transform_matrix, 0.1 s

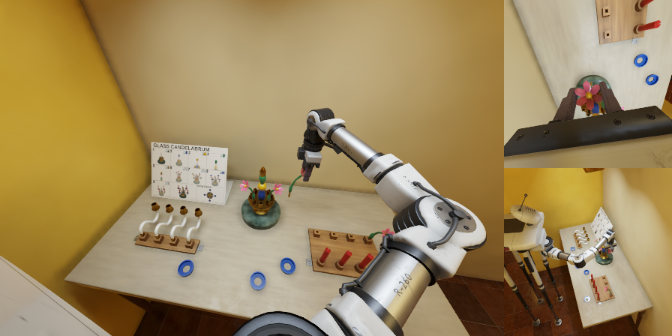R 802 26 1056, -1 1 -100, -96 -29 1, 42. Base. Camera 250 32 1486, 73 29 -62, 37 -93 0
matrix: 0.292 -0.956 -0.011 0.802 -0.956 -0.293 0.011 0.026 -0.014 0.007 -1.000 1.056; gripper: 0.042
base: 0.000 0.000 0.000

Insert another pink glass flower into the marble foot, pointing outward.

matrix: 0.574 -0.819 -0.001 0.819 -0.819 -0.574 0.004 0.075 -0.004 -0.001 -1.000 1.068; gripper: 0.037
